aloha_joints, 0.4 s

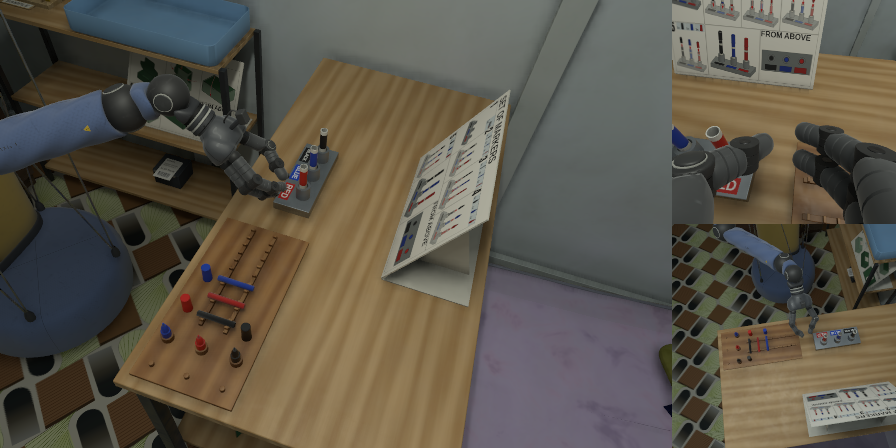R joints 17 12 -38 100 22 -61 106, 883 -25 150, 79 5 -61, 6 -100 -1, 20, tips 0 -22 176, 15 20 178, -15 20 178. Torso joints 876. Base. Camera 1149 -723 886, -12 64 -76, 96 28 8
[0.296, 0.203, -0.655, 1.737, 0.382, -1.062, 1.849, 0.13, 0.000, -0.022, 0.176, 0.015, 0.020, 0.178, -0.015, 0.020, 0.178, 0.876, 0.000, 0.000, 0.000]

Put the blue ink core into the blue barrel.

[0.321, 0.146, -0.473, 1.709, 0.133, -1.380, 1.824, 0.13, 0.000, -0.022, 0.176, 0.015, 0.021, 0.177, -0.015, 0.020, 0.177, 0.876, 0.000, 0.000, 0.000]
